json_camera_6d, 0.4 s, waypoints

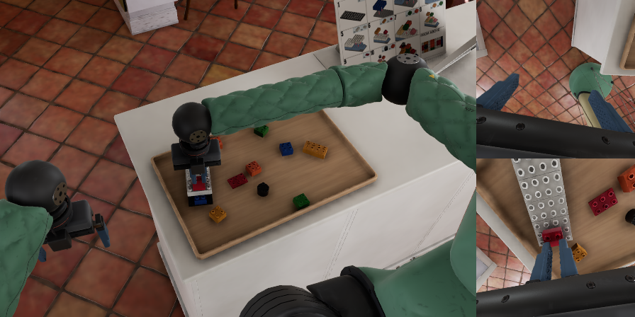R -99 48 1137, -1 60 80, 99 -11 9, 13. L -316 171 872, -1 60 80, 97 -20 16, 110. Base. Camera 1033, 1 -60 -80
{"right": {"position": [-0.099, 0.048, 1.137], "rotation": [-0.147, -0.790, 0.595, 0.989, -0.114, 0.093], "gripper": 0.013}, "left": {"position": [-0.316, 0.171, 0.872], "rotation": [-0.256, -0.773, 0.581, 0.967, -0.200, 0.160], "gripper": 0.110}, "base": [0.000, 0.000, 0.000]}

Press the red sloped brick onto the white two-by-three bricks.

{"right": {"position": [-0.099, 0.052, 1.142], "rotation": [-0.147, -0.790, 0.595, 0.989, -0.114, 0.093], "gripper": 0.013}, "left": {"position": [-0.316, 0.172, 0.872], "rotation": [-0.256, -0.772, 0.582, 0.967, -0.200, 0.160], "gripper": 0.110}, "base": [0.000, 0.000, 0.000]}
